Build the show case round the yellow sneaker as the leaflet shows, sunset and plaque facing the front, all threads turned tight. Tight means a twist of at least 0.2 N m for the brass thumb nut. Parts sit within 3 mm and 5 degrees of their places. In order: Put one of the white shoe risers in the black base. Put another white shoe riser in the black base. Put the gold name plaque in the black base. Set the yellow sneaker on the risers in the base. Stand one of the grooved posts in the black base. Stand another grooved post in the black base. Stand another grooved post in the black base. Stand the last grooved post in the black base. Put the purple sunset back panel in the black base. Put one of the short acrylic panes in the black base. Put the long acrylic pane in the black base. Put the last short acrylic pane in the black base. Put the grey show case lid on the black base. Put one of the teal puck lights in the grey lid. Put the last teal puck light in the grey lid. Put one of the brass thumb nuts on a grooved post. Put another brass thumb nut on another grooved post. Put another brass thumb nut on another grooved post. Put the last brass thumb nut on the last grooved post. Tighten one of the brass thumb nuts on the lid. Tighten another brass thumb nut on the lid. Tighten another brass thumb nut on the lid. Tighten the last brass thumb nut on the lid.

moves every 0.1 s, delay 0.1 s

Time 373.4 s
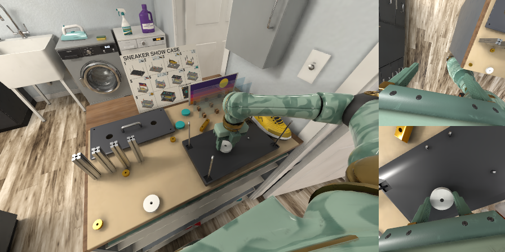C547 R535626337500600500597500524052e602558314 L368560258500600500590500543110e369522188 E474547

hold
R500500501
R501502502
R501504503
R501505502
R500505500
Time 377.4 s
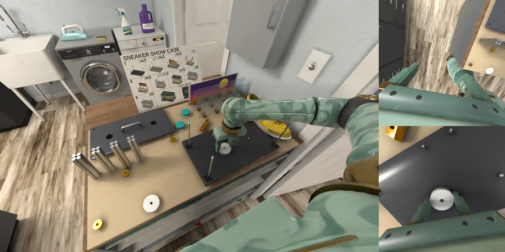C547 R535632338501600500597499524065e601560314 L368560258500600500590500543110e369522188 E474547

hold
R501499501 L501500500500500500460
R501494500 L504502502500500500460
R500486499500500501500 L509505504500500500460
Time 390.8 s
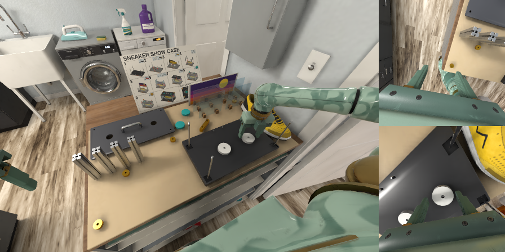C547 R564626353500600500600500502066e613549305 L404583276500600500590500543065e369517213 E474547

R461482520499514500500
R454491524499515500500
R453498525500516500500
R453501524500516500500
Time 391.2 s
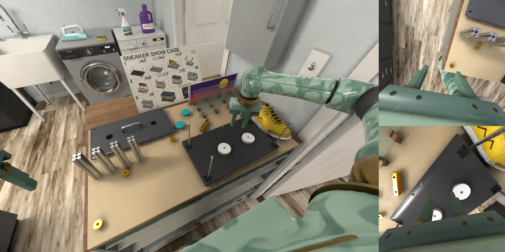C547 R546618362500600499598500478038e599554318 L404583276500600500590500543065e369517213 E474547

R454502523501515500500
R455503523501514500500
R460506521501513500500
R469511516501511500500
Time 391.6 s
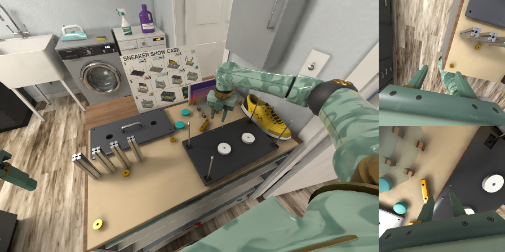C547 R528618371500600499591500459038e585557326 L404583276500600500590500543065e369517213 E474547

R478513512501509500500
R488513506500505500500
R496512502500503501500
R500508500
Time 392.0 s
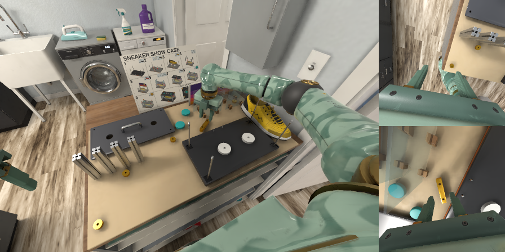C547 R518623377501600499585499448038e572560330 L404583276500600500590500543065e369517213 E474547

R501503500501500500500
hold
hold
hold
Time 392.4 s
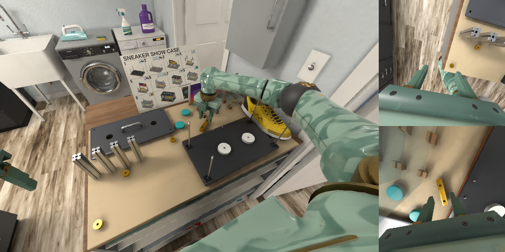C547 R518625377500600500585500447038e572561330 L404583276500600500590500543065e369517213 E474547

hold
hold
R500504499
R500509499
R500515499
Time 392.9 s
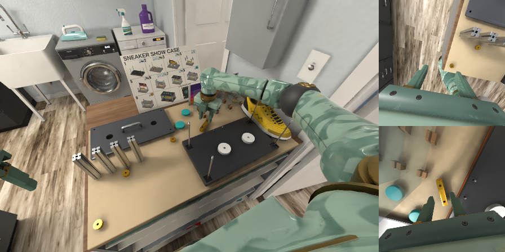C547 R518627377500600500585500447038e572561330 L404583276501600500590499543065e369517213 E474547

R500519499
R500519499
R500515499
R500510499
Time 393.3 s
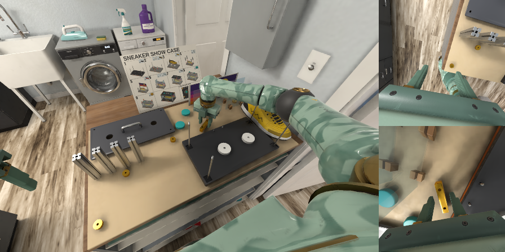C547 R518635376500600500585500447038e570565329 L404583276501600500590500543065e369517213 E474547

R500506500500500500462
R501501500
R501498499
hold
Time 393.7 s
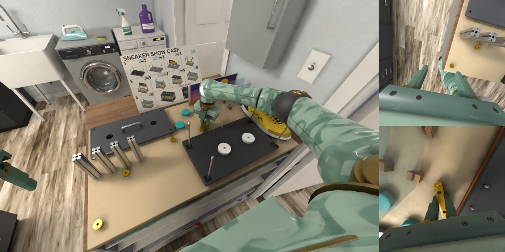C547 R518637376500600500585500447015e570566328 L404583276501600500590500543065e369517213 E474547

R500498500
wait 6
R500499499
hold
hold
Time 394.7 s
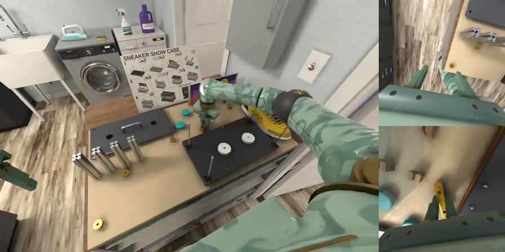C547 R518636376500600500585500447015e570566329 L404583276501600500590500543065e369517213 E474547

hold
R501494500
R501489499500501500500
R501484499500505500500
R502480498500510500500
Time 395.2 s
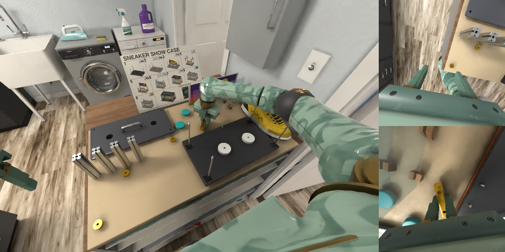C547 R518633376500600500584500446015e571564329 L404583276501600500590500543065e369517213 E474547

R507476495500514500500
R512475492500517500500
R518480487499518500500
R522486485499517500500
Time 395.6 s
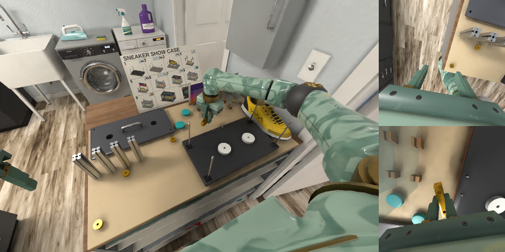C547 R521624374500600501572500431015e577560329 L404583276501600500590499543065e369517213 E474547

R523493485499516500500
R521499486499515500500
R515505489500513500500
R510509493500510500500
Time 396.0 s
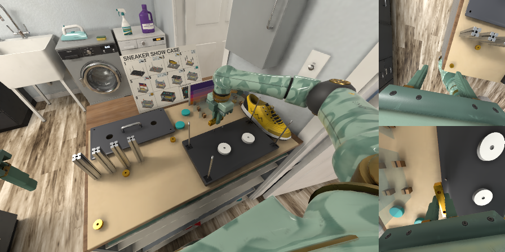C547 R530621368500600500553500415015e587556325 L404583276501600500590499543065e369517213 E474547

R505510496500506500500
R502509499500503500500
R500506500
hold
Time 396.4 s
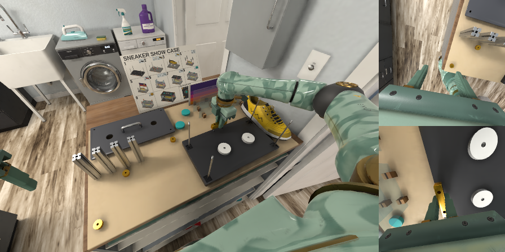C547 R533625367500600500543500410015e590557323 L404583276501600500590499543065e369517213 E474547

hold
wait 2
R500501500
R501503500500500499500
R501505500
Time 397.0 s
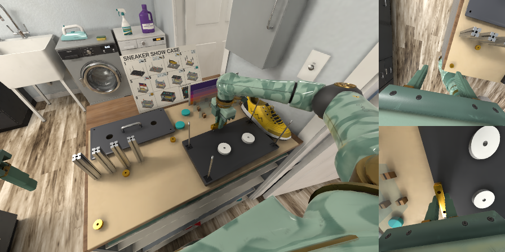C547 R533626367500600500543500410015e590558323 L404583276501600500590500543065e369517213 E474547

R500505500
R500505500
R500505500
R500504499
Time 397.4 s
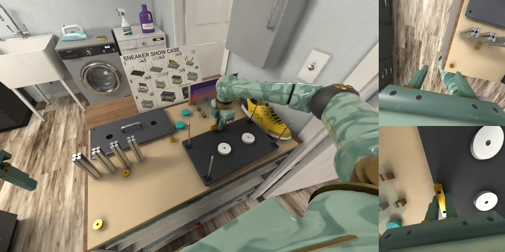C547 R533629367501600500543500410015e589559323 L404583276501600500590500543065e369517213 E474547

R500503499
R500503499
R500503500
R500503500
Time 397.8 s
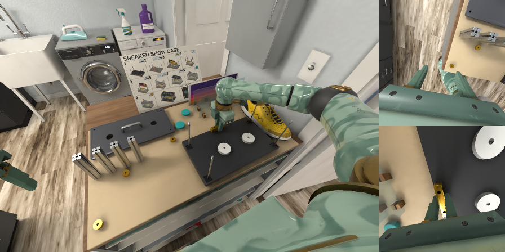C547 R533630367501600500543500410015e589559323 L404583276501600500590500543065e369517213 E474547

R500503500
R500503500
hold
hold
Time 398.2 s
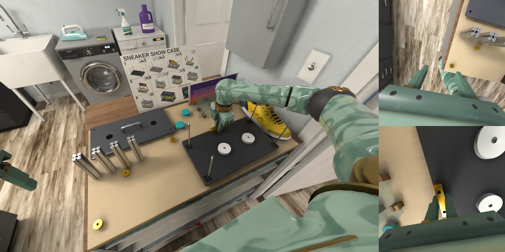C547 R533632367501600500543500410015e588560323 L404583276501600500590500543065e369517213 E474547

hold
hold
R500500500500500499515
hold
R500499500
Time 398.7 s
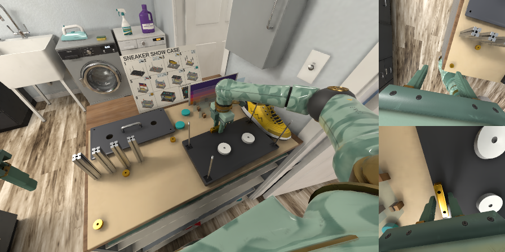C547 R533632367501600500544499410030e588560323 L404583276501600500590500543065e369517213 E474547

hold
R501498499
R501494499
R500487500
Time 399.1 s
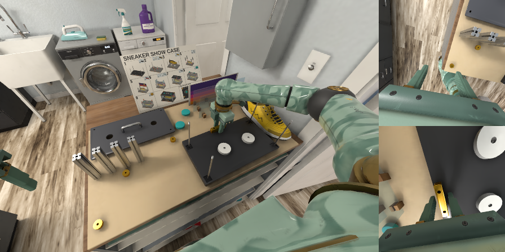C547 R533631367501600500543499410030e588560323 L404583276501600500590500543065e369517213 E474547

R500478500501497500500
R501470500500493500540
R505464501500487500540
R508462502500483500540
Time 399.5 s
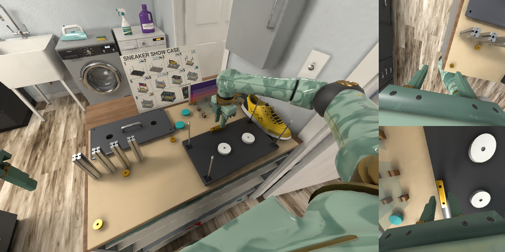C547 R534618367501600501553500415059e591555323 L404583276501600500590500543065e369517213 E474547

R512463504500482500540
R517465506500481500540
R521467507499481500500
R524469509499481500500
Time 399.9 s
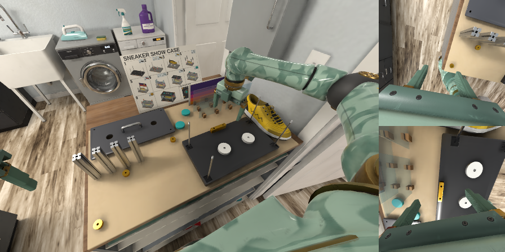C547 R539605369500600501572500431110e594550322 L404583276501600500590499543065e369517213 E474547

R527473510500482500500
R529475511500482500500
R531478511500482500500
R532480512500481500500
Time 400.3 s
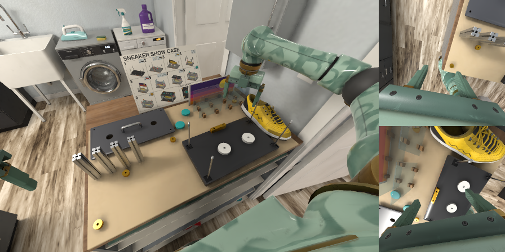C547 R551593374500600500589500454110e599546320 L404583276501600500590499543065e369517213 E474547

R533482512500481499500
R534483513500481499500
R534485513500482500500
R535488513500482500500
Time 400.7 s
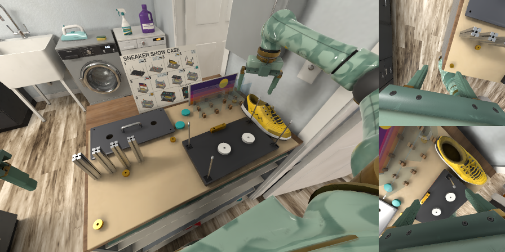C547 R566585379500600500598500481110e602544317 L404583276501600500590499543065e369517213 E474547

R536491513501481499500
R537496513501481499500
R536504513500482500500
R533512513500482500500
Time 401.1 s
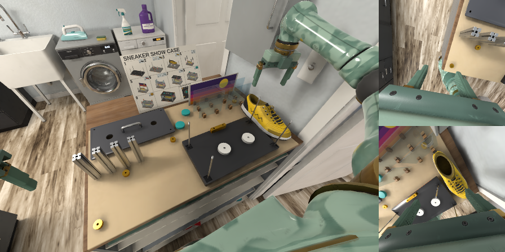C547 R582582385500600500600500509110e603543317 L404583276501600500590499543065e369517213 E474547

R525521510501482499500
R517527506501483499500
R510527503501486499500
R504523502501489499500
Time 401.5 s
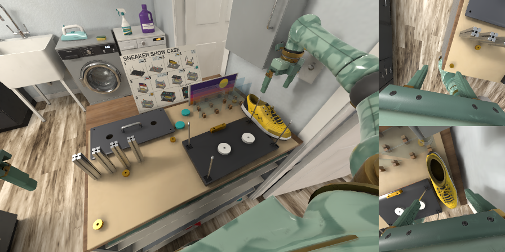C547 R592592388500600500594500534110e602546317 L404583276501600500590499543065e369517213 E474547

R501517501500493500500
R500511500500496500500
R500506499
hold
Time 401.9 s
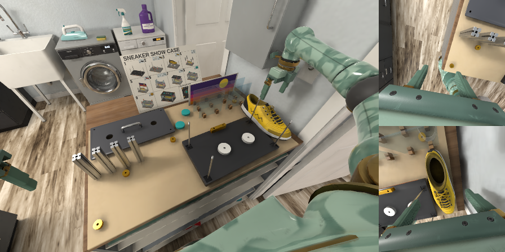C547 R592599389500600500590500543110e602549317 L404583276501600500590500543065e369517213 E474547

R500500500
R500500500
hold
hold
R500504498500500500488
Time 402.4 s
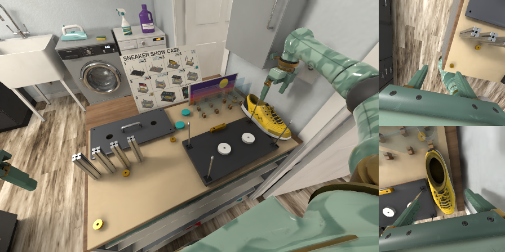C547 R592600389500600500590500543110e602549317 L404583276501600500590500543065e369517213 E474547

R499511496
R499521497500499500500
R499530498
R499537499e498509500
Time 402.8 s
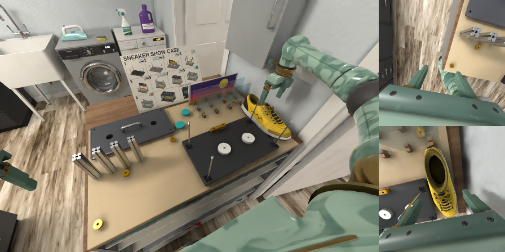C547 R592606388500600500590500544098e602551316 L404583276501600500590500543065e369517213 E474547

R500539499
R500535500
R500530500
R500524500
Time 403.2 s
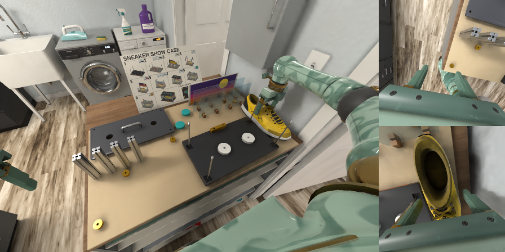C547 R592624388500600500590500544098e600557316 L404583276501600500590500543065e369517213 E474547

R500518499
R500511499
R500507500500500500460
R500502500500500500460
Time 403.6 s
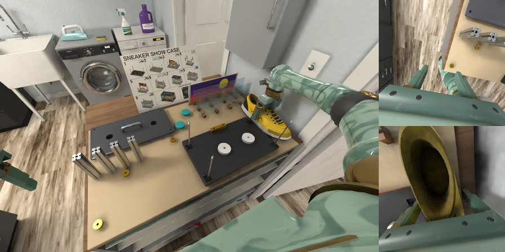C547 R592630387500600500590500544096e599559317 L404583276501600500590500543065e369517213 E474547

R501498500500500500460
R501498500500500500490
R500498500500500500490
R500498499500500500490
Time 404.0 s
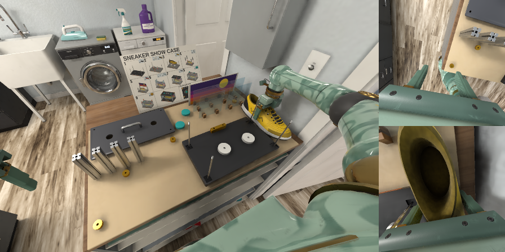C547 R592630387500600500590500544081e598559317 L404583276500600500590500543065e369517213 E474547

hold
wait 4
R499497500
hold
hold
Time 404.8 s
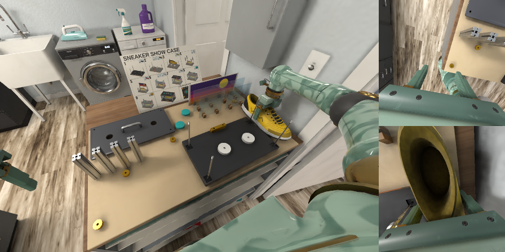C547 R592630387500600500590500544081e598559317 L404583276500600500590500543065e369517213 E474547

R500498499
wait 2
R500493499
R501486498
R502475496
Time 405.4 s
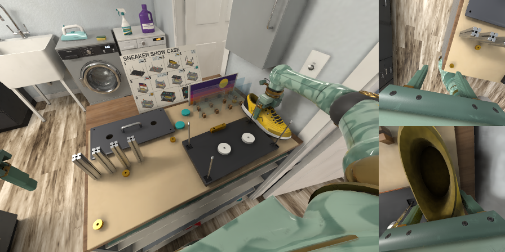C547 R592629387500600500590500544081e599559317 L404583276500600500590500543065e369517213 E474547

R503466492
R509464480
R515465468
R518465462
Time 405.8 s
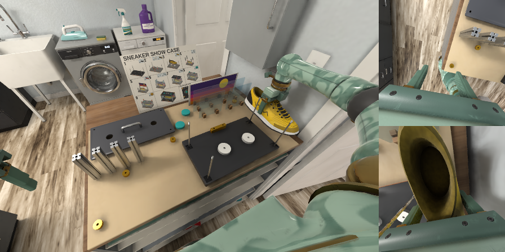C547 R594616383500600500590500544081e606553312 L404583276501600500590500543065e369517213 E474547

R517463464
R511457476
R504450490
R501447497
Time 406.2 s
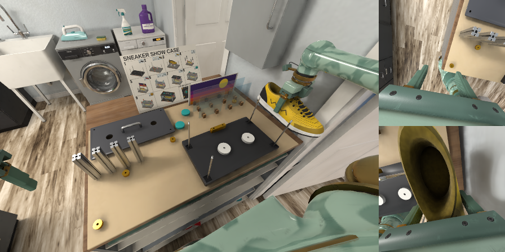C547 R600598370500600500590500544081e618541299 L404583276500600500590500543065e369517214 E474547

R500447499500501500500
R497451498500506500500
R491456496500512500500
R482465491500516500500
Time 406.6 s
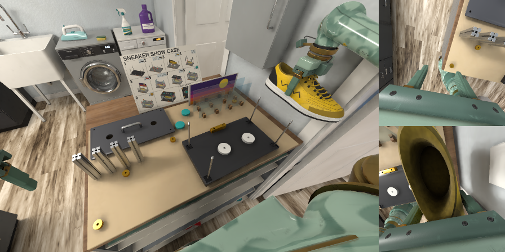C547 R599576369500600500593500538081e616540301 L404583276500600500590500543065e369517213 E474547

R474475487500518500500
R468483484500518500500
R465489483499518500500
R465495482499518500500
